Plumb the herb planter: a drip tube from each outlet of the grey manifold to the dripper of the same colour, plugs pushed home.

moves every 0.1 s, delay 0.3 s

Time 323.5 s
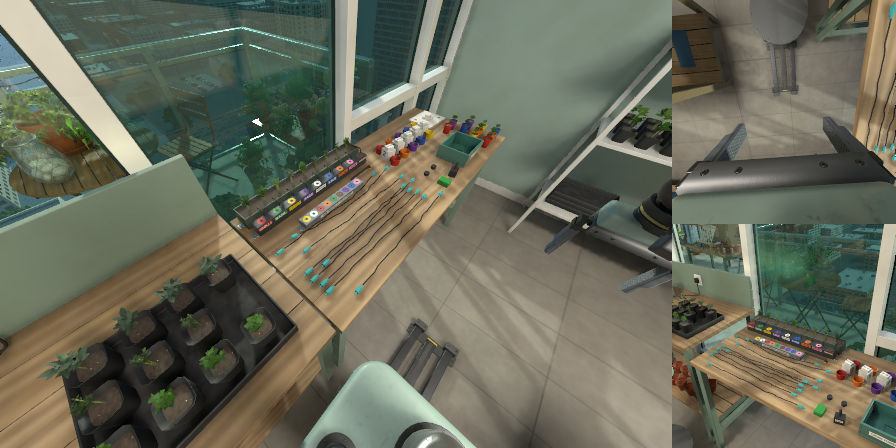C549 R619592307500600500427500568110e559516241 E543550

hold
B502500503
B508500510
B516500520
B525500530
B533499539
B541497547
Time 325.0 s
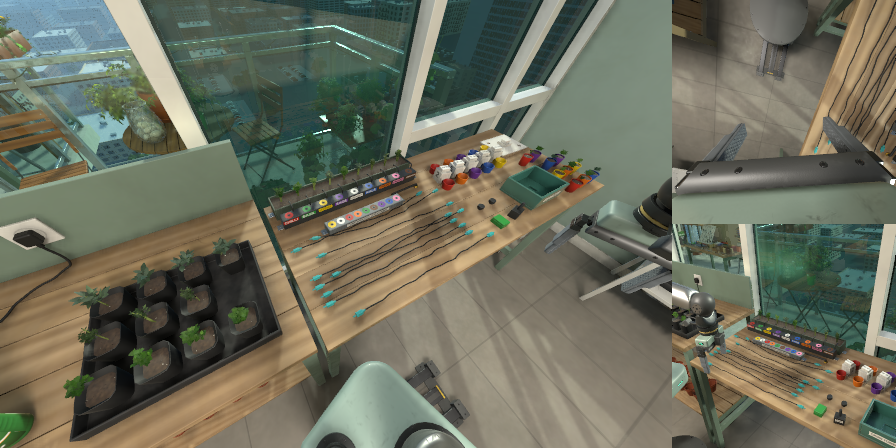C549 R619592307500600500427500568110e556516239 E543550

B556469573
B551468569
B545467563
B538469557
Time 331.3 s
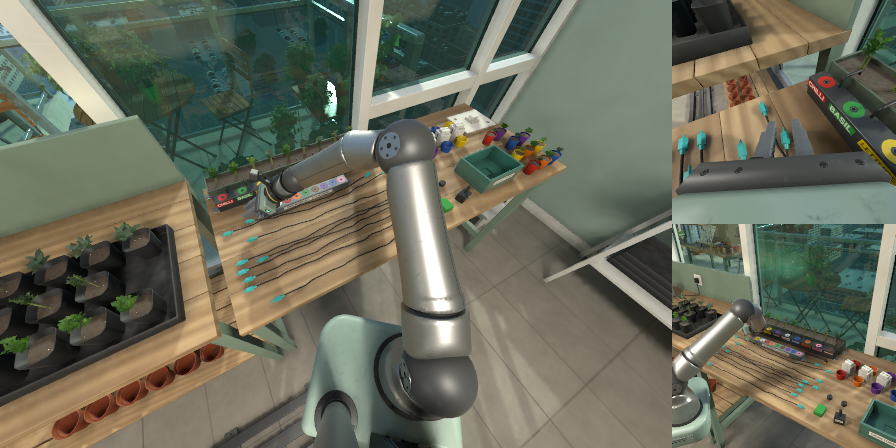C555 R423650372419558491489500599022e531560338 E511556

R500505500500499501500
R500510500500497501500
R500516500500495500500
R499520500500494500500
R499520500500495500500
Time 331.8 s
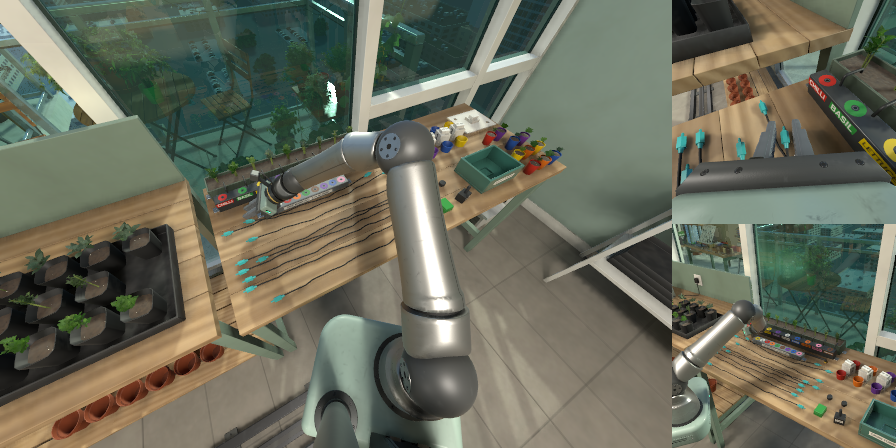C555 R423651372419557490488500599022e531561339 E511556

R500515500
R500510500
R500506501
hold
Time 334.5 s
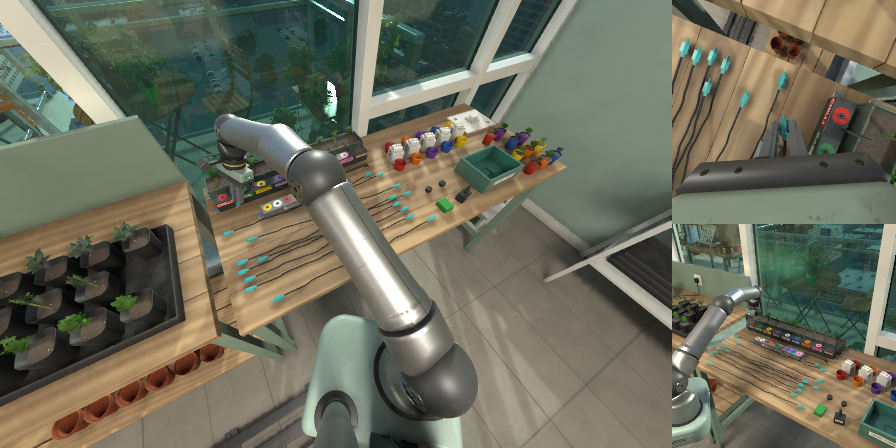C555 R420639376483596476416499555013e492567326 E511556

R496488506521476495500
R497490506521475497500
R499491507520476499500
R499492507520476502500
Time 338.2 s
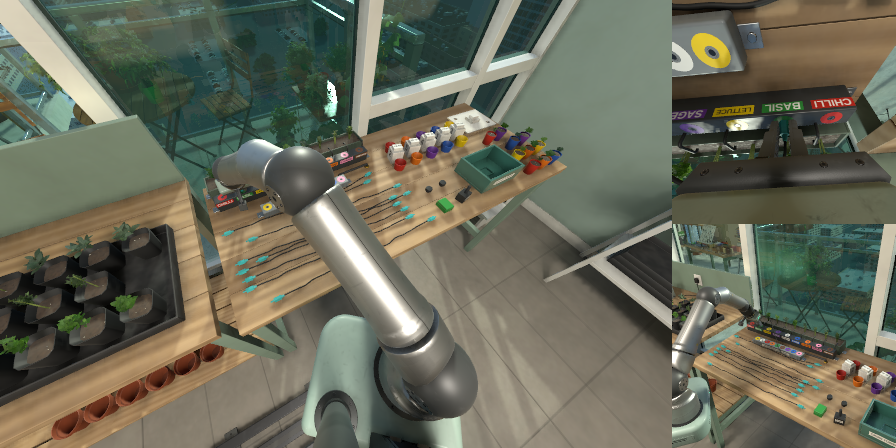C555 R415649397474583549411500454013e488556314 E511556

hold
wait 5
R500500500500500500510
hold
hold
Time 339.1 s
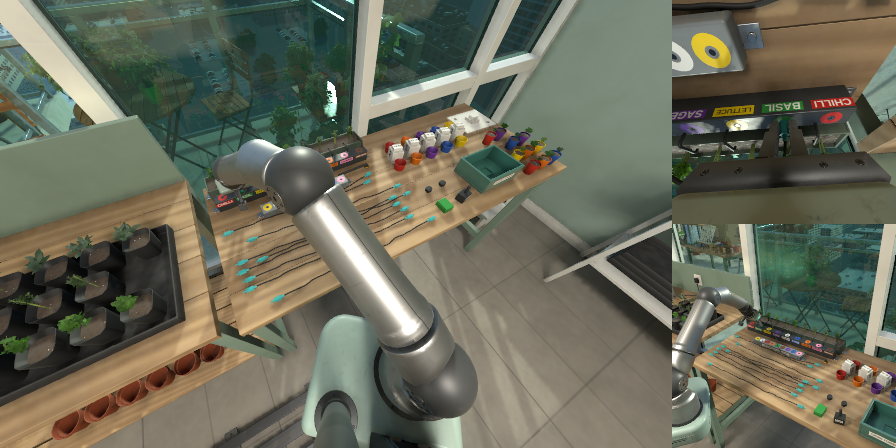C555 R415649398474583549411500454013e487556314 E511556

hold
R500498500
R501491499501500500500
R502480497500499500500
R504464495497496498500
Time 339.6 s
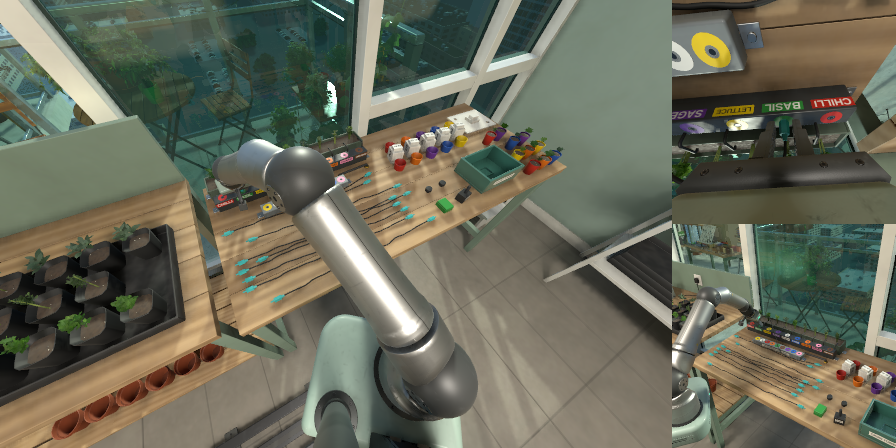C555 R415649398474583549411500454023e487556314 E511556

R509453494493491495500
R518448495488486492500
R529451498485482490500
R543463503485479488500
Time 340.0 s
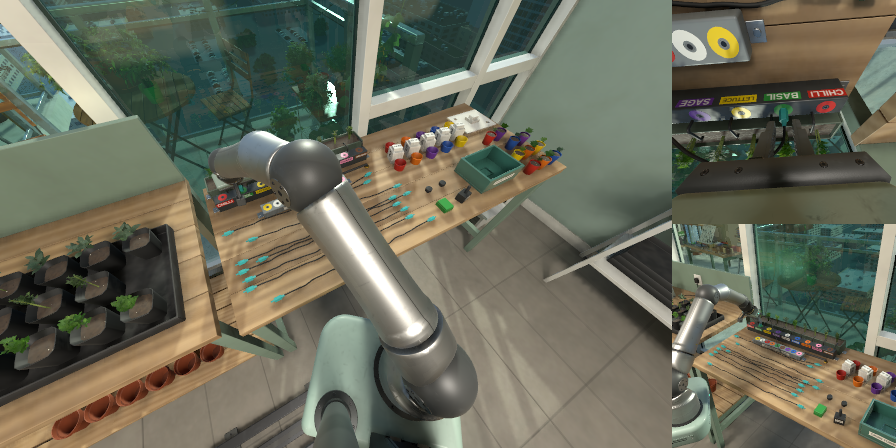C555 R416639396474584547412500452023e492551314 E511556

R554478507485478486500
R562493512486478484500
R566503516487478483500
R567507516489478481500
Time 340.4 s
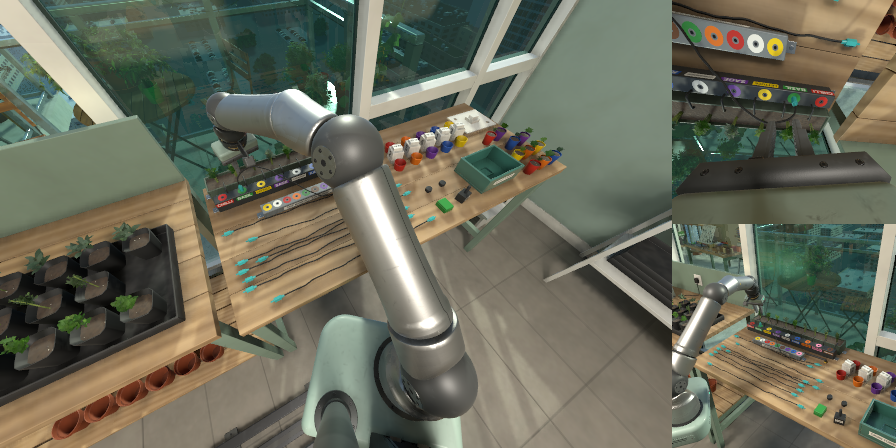C555 R428619395478595524428501431023e506548320 E511556

R568509517491478480500
R569510517492478479500
R570510517493478478500
R569509517496478478500
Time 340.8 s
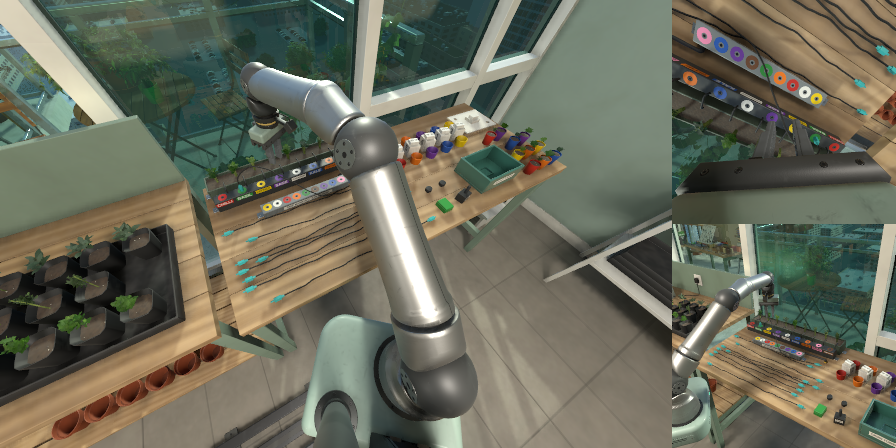C555 R456618401499600501455501411023e512554329 E511556

R569509517498478478500
R569510517500478477500
R569512517501477477500
R565517516503477478500e517485494
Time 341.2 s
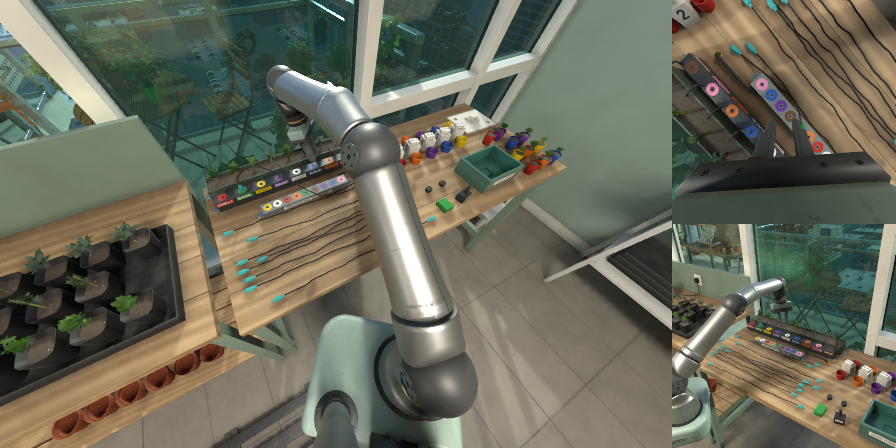C555 R487622408531595497487501401023e516559333 E511556

R559525515505478479500
R547537512506479481500
R534545508507481483500
R520548505506484487500
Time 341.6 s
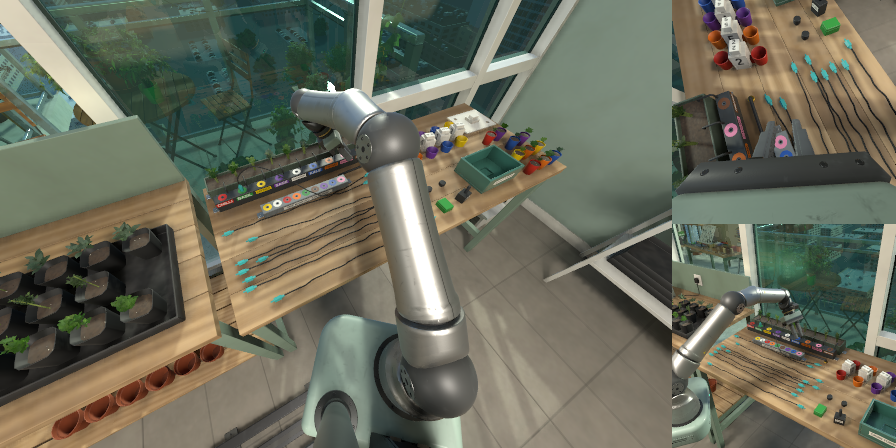C555 R516627415559580513521500402023e522553331 E511556

R509544502505489491500
R503531501
R500517500501498499500
R501506499
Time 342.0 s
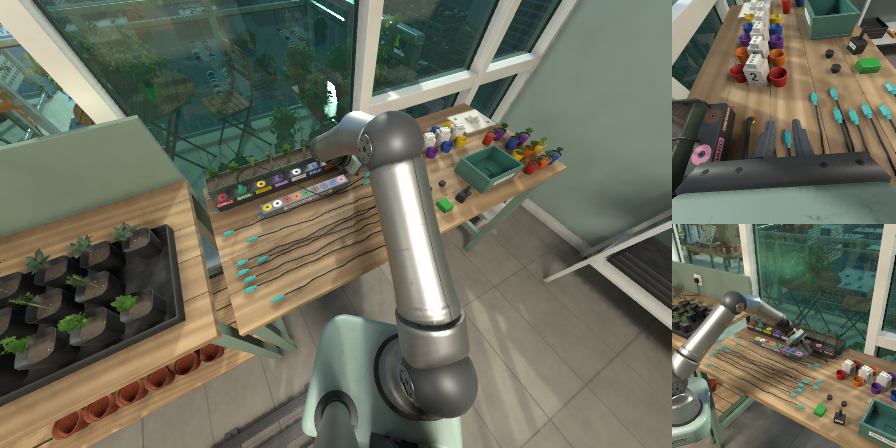C555 R532645419569561538548500412023e521554332 E511556

R500502500
hold
R500500500
R500501500
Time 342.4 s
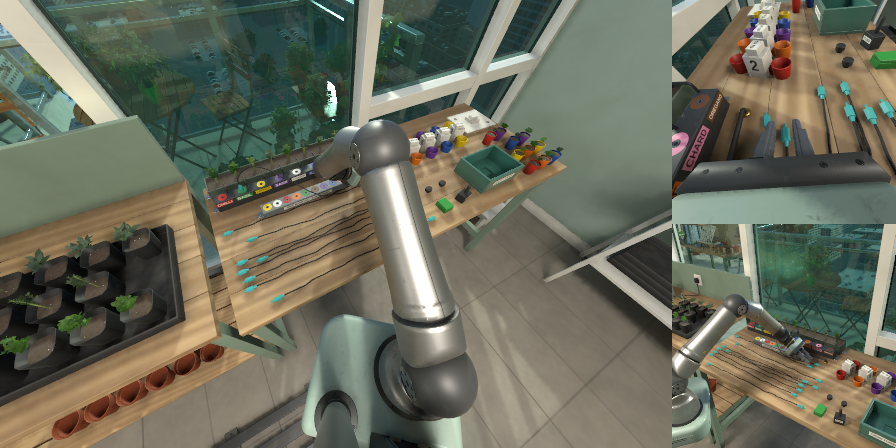C555 R533654419570557543552500415023e519558334 E511556

R500505500
R500510500
R500515499
R500516499
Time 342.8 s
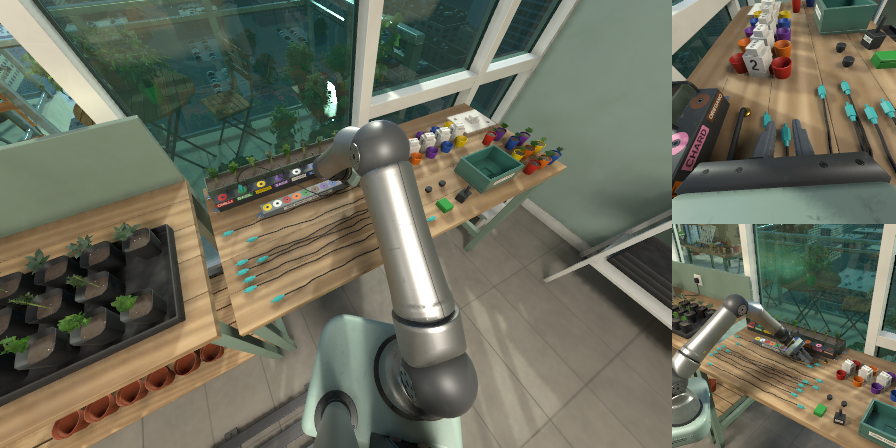C555 R533654419570557543552500415023e519558334 E511556

R500511500
R500506500
hold
hold
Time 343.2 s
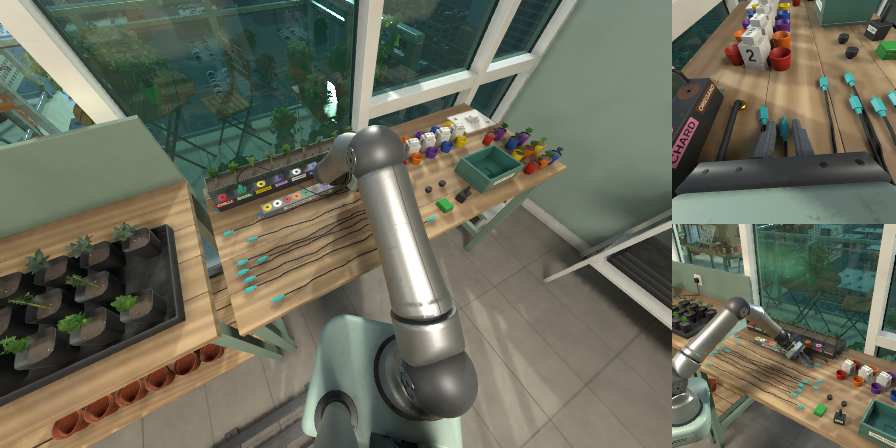C555 R533660419570557543552500415023e518562336 E511556

R501500500500500500477
hold
R500500500
hold
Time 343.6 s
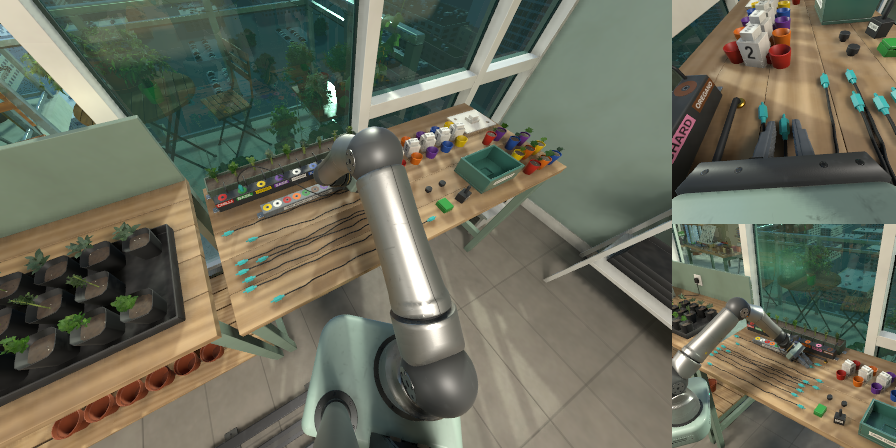C555 R533661419570557543552500415023e517563336 E511556

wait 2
R500494500
R500486500499502501500
R499475501497507504500
R498466502496513508500
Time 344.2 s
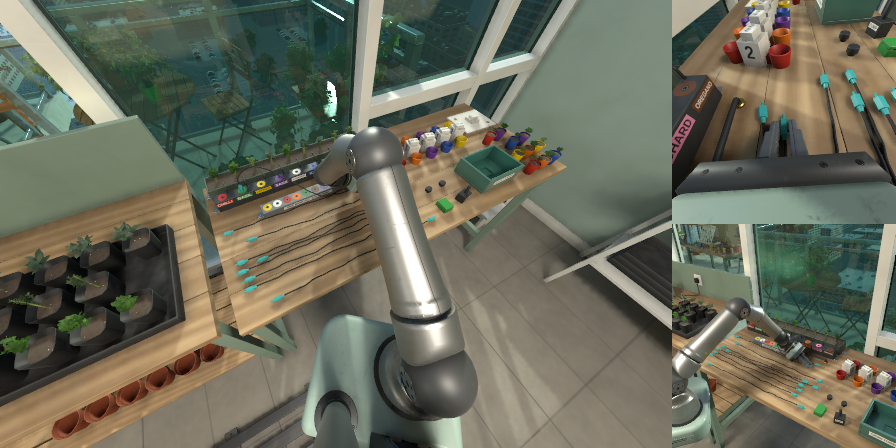C555 R533661419570558543552500415013e517563336 E511556

R496460502495519512500
R492460502495524515500
R488463500496526517500
R484466498497525518500
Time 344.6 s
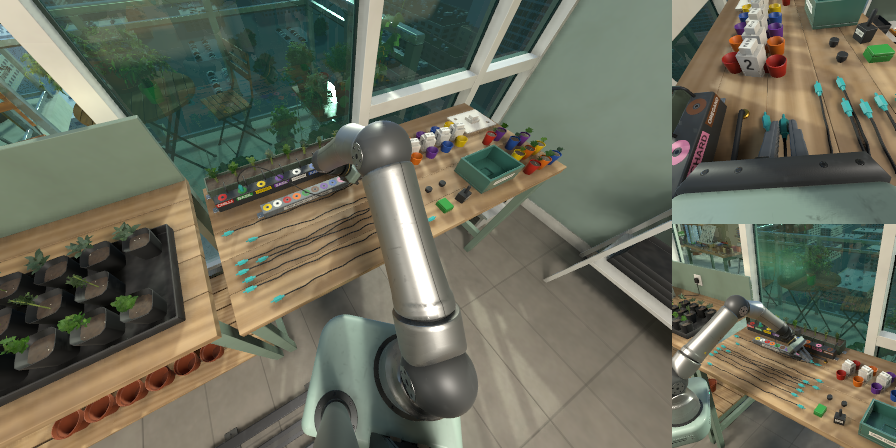C555 R533651420570563533543500409013e521558335 E511556

R479470495499525518500
R476475493500526517500
R472480492502526517500
R471485491504525517500
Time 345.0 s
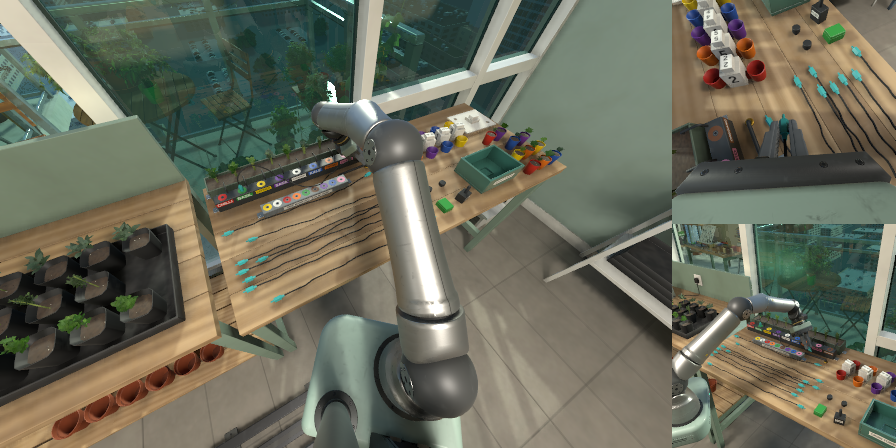C555 R527634420558581504506501400013e526560337 E511556

R470488488506525516500
R470491488508526516500
R469493487509525516500e516473484
R469492486510525515500e515469479
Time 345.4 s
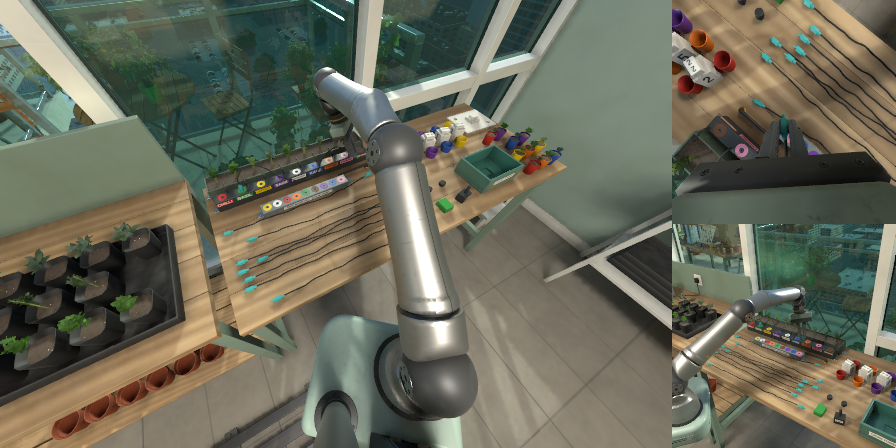C555 R515625416533594489467501406013e527561338 E511556

R469492486512526513500
R468494485514525512500
R465499483516521512500
R461505482518516513500
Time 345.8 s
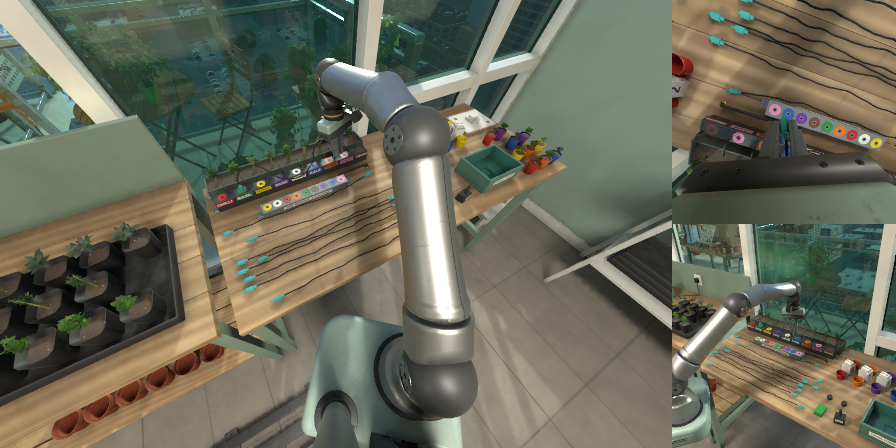C555 R501621410506600495433501426013e532550331 E511556

R461518483521509513500
R465531485523504513500
R475543491521501511500
R485548496517499509500
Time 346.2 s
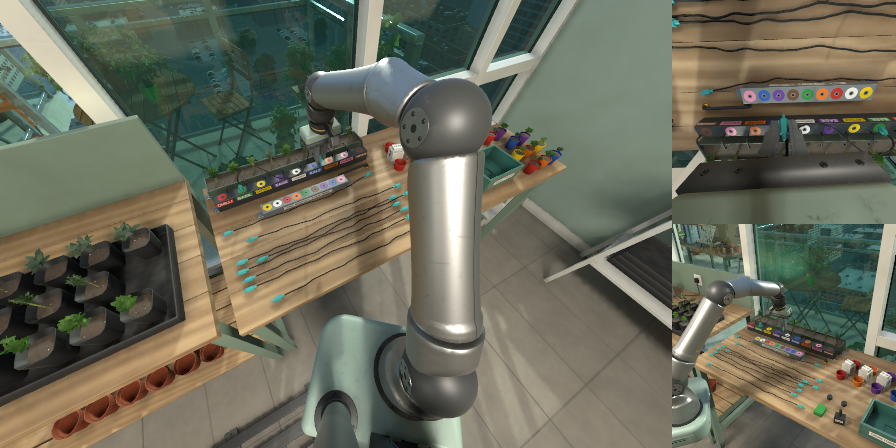C555 R486620403490597520412501452013e532535316 E511556

R492545500510499505500
R496535501504499502500
R498523502
R500512502501500500500
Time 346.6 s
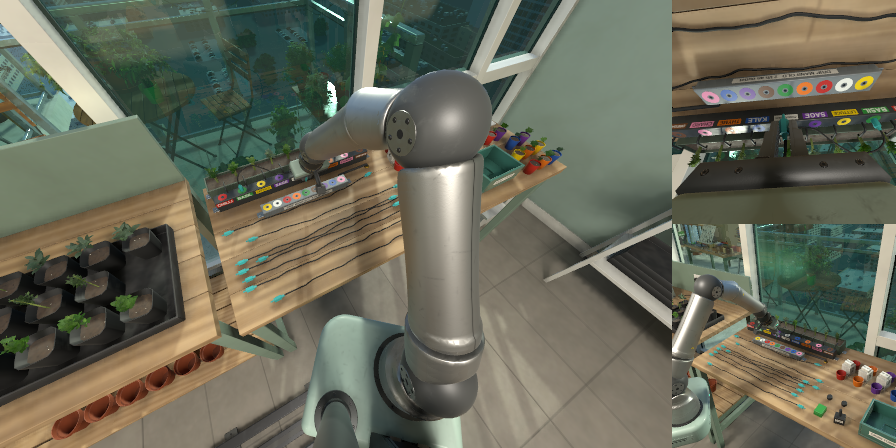C555 R474638399476584549411500455013e525532310 E511556

R500504501
R500502500
hold
hold
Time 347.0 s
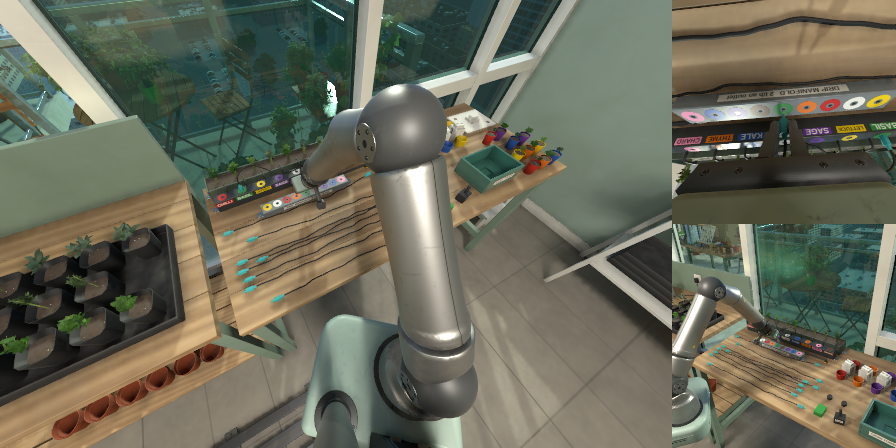C555 R473649400474581552411500455013e518536313 E511556

R500502500
R499505500
R499507500
R500508500
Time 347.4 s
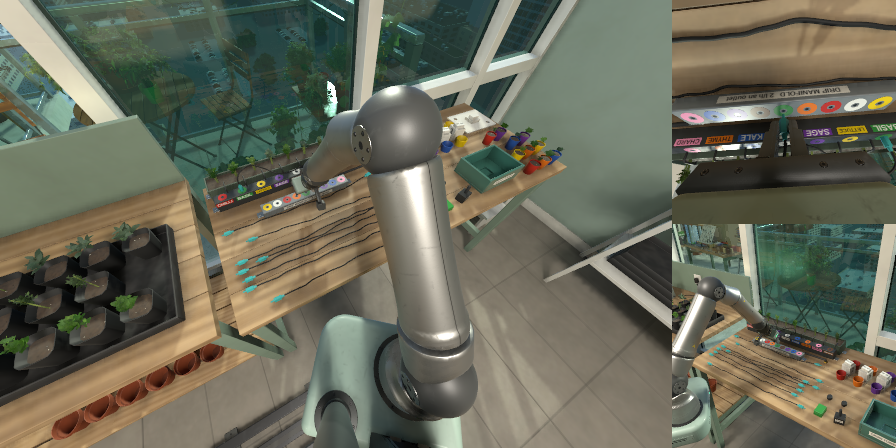C555 R473649400474581552411500455013e518536314 E511556

R501510499498500499500
R501514498497500498500
R501519497496500498500
R502523496495500498500
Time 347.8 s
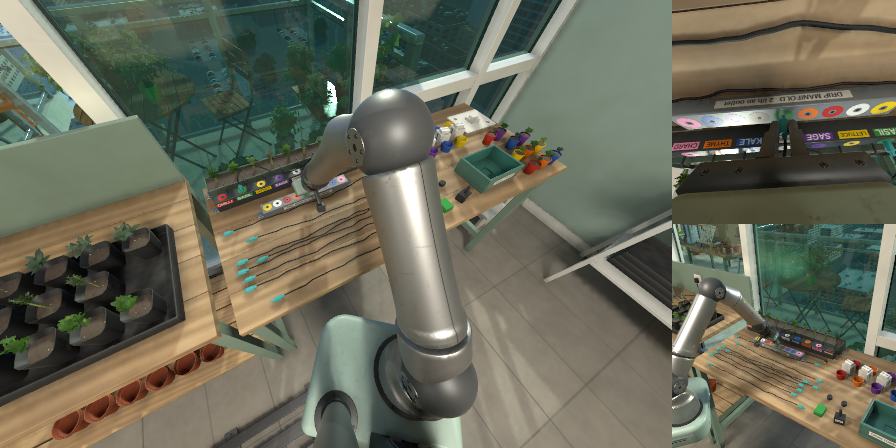C555 R473652400474581552411500455013e516537315 E511556

R502521496
R502517496
R501508497498500498500
R500498499501500500500
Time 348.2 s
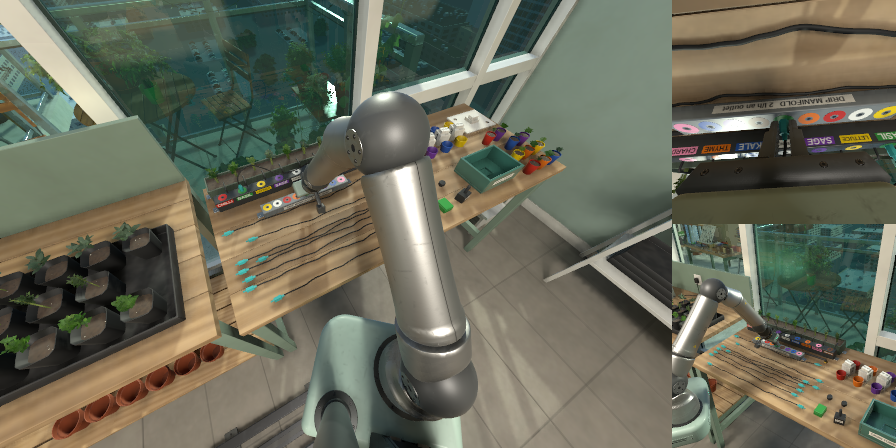C555 R473654400474582551411500455013e516539317 E511556

R500496499
hold
hold
R500500499
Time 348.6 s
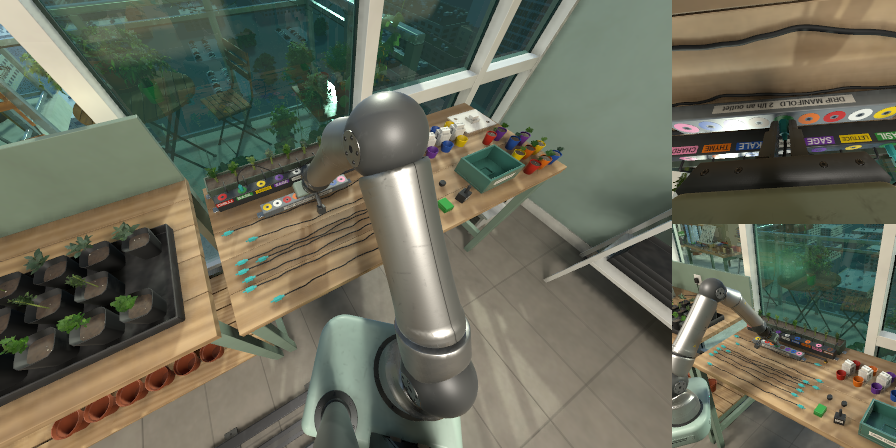C555 R473654399474581552411500455013e515538315 E511556

hold
hold
hold
R500500500
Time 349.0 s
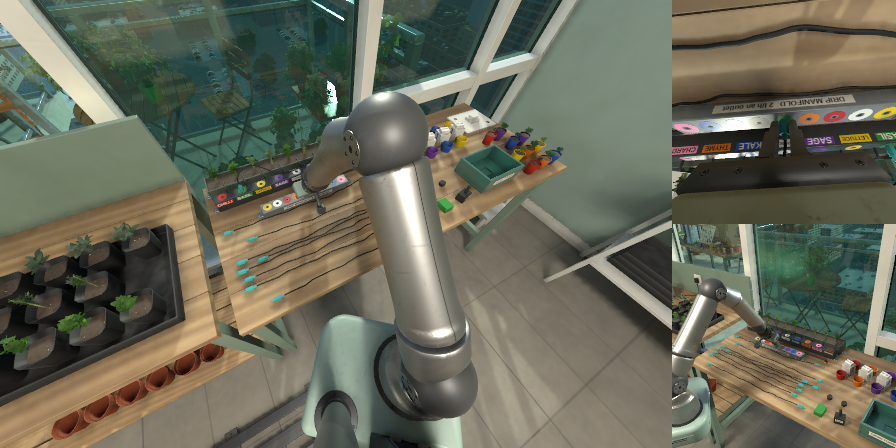C555 R473654400474581552411500455013e515538315 E511556

hold
hold
hold
R500500500500500500510
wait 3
R501498499
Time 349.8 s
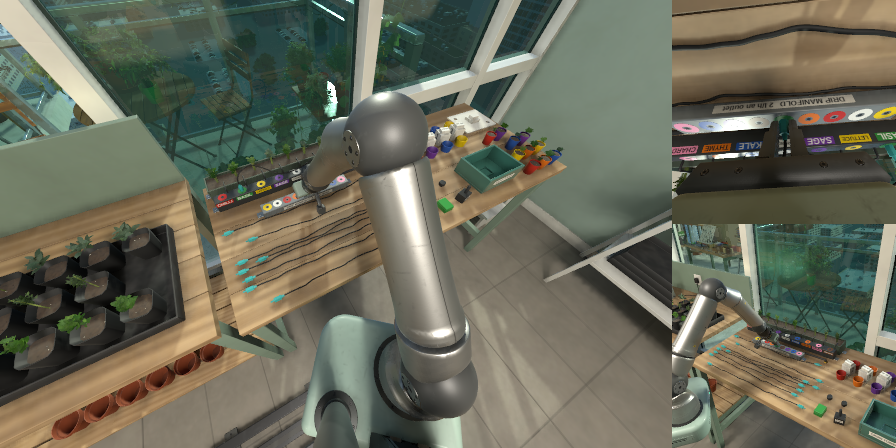C555 R473654400474581552411500455023e515538315 E511556

R502493496
R504486493499499500500
R508477488497495498500
R513472485494491496500
R516472488491487494500e553491501
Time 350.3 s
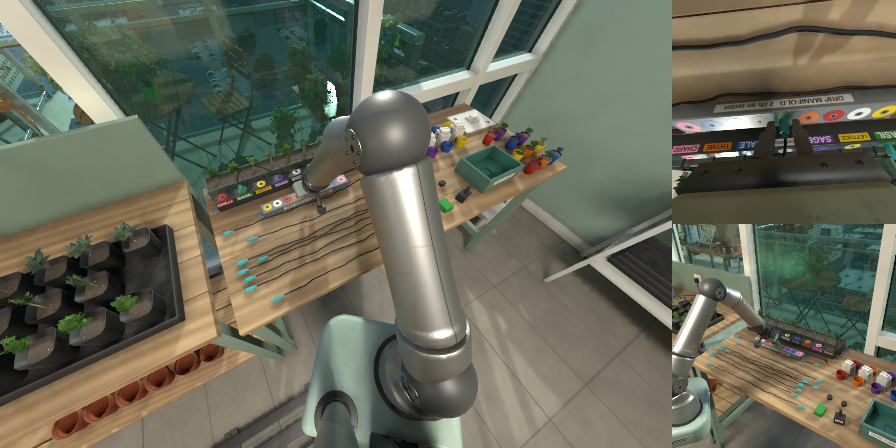C555 R473653399474581552411500455023e516537314 E511556

R518475492489483492500e548498505
R522477498488480490500
R528480504487478488500
R531486511487476487500
